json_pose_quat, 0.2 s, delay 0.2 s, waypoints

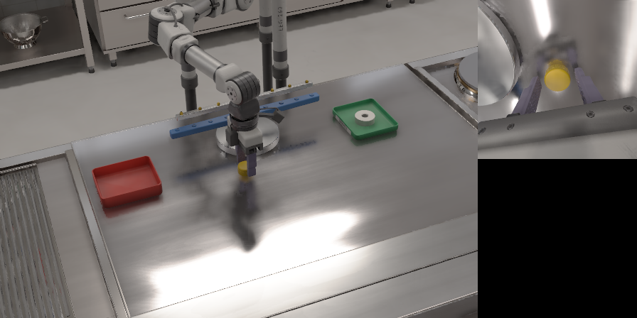R 848 -58 23, -1 0 -100, 96 28 -1, 54. Camera 2325 -223 1152, -80 8 -60, 13 99 -4
{"arm": {"position": [0.848, -0.058, 0.023], "rotation": [0.001, -0.600, -0.800, 0.003], "gripper": 0.054}}

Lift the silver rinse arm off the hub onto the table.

{"arm": {"position": [0.844, -0.059, 0.051], "rotation": [0.014, -0.696, -0.717, -0.012]}}
